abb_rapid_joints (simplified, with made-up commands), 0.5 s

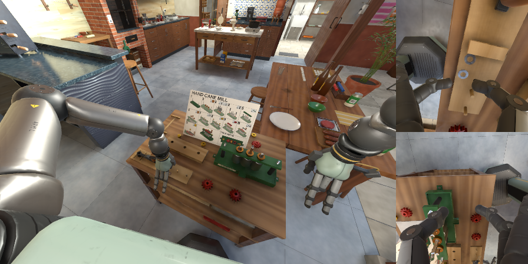R joints 133 62 -127 128 -79 16 -19, 415 -318 232, 1 0 -100, -99 17 0, 46, tips 0 -33 145, 23 100 131, 0 31 147, -23 101 131. L joints 97 47 -124 118 -61 -9 -27, 423 240 32, 0 -1 -100, 100 -7 0, 30, tips 0 25 129, 23 -97 134, 0 -23 131, -23 -99 132. Torso joints 749. Base. Camera 133 17 677, 68 15 -72, 22 -98 0
T_ROB_R: MoveAbsJ [133.3,61.6,-127.1,127.8,-79.5,16.2,-19.2], v10, fine, tool0;
T_ROB_R: g_MoveTo 45.5;
T_ROB_R: Set_thumb [0.0,-32.7,145.1];
T_ROB_R: Set_index [23.0,100.4,131.2];
T_ROB_R: Set_middle [0.0,30.5,146.5];
T_ROB_R: Set_ring [-23.0,100.8,130.8];
T_ROB_L: MoveAbsJ [97.2,47.1,-124.5,118.2,-61.0,-8.9,-26.7], v10, fine, tool0;
T_ROB_L: g_MoveTo 29.5;
T_ROB_L: Set_thumb [0.0,24.5,129.3];
T_ROB_L: Set_index [23.0,-97.3,133.8];
T_ROB_L: Set_middle [0.0,-22.7,130.5];
T_ROB_L: Set_ring [-23.0,-99.2,132.2];
Set_torso [749.4];
Set_base [0.0,0.0,0.0];

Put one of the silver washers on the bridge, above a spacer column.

T_ROB_R: MoveAbsJ [133.3,61.6,-127.1,127.9,-79.4,16.1,-19.0], v10, fine, tool0;
T_ROB_R: g_MoveTo 45.9;
T_ROB_R: Set_thumb [0.0,-32.9,145.1];
T_ROB_R: Set_index [23.0,103.1,128.6];
T_ROB_R: Set_middle [0.0,30.6,146.5];
T_ROB_R: Set_ring [-23.0,103.5,128.3];
T_ROB_L: MoveAbsJ [94.1,46.3,-125.1,116.1,-58.7,-10.9,-28.3], v50, fine, tool0;
T_ROB_L: g_MoveTo 28.5;
T_ROB_L: Set_thumb [0.0,23.4,129.2];
T_ROB_L: Set_index [23.0,-102.6,128.8];
T_ROB_L: Set_middle [0.0,-22.6,130.8];
T_ROB_L: Set_ring [-23.0,-103.2,128.3];
Set_base [0.0,0.2,0.0];
